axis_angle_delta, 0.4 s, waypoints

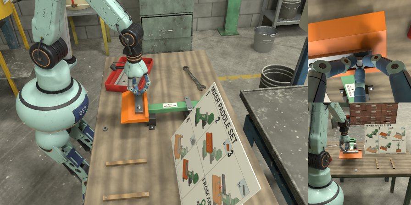R 363 -14 125, 1 1 -100, 35 94 1, 13, tips 0 -14 146, 12 7 146, -13 8 146. Base. Camera 683 -880 783, -22 75 -62, 97 24 -4

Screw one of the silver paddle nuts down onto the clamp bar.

position: 0.1 0.0 0.0; rotation: 0.01 0.01 -1.00 48.5; gripper: 0.0; thumb: 0.0 1.1 -0.6; index: -1.5 -0.9 -1.0; middle: 1.5 -0.9 -0.9
